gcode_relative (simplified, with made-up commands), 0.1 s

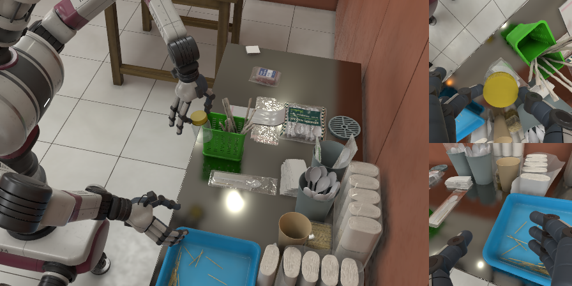R 600 -147 144, 83 30 -47, 34 -94 0, 81, tips 0 -50 145, 23 49 147, 0 49 146, -23 48 146. L 585 175 251, 19 3 -98, 70 70 16, 46, tips 0 33 145, 23 -81 144, 0 -30 146, -23 -81 144. Camera 802 -919 1272, -10 69 -72, 98 19 5

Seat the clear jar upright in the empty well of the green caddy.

T1 G91 G1 X0.0 Y0.0 Z0.0 A0.0 B0.0 C0.0 S81.7
T2 G91 G1 X1.5 Y20.4 Z0.3 A0.5 B3.6 C0.1 S30.5
